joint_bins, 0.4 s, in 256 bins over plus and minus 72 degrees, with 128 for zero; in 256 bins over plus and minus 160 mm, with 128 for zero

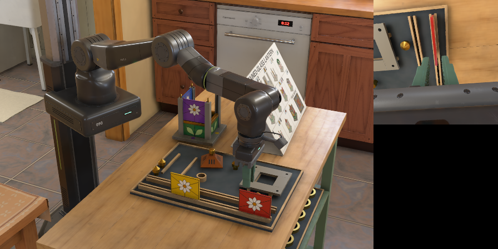R joints -3 82 10 0 89 -18, 840 -19 132, -1 0 -100, 37 -93 0, 20. Torso joints 487. Base. Camera 1669 -991 958, -66 59 -46, 67 74 -1

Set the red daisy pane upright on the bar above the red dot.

128 128 129 129 127 127 47 128 128 128 128
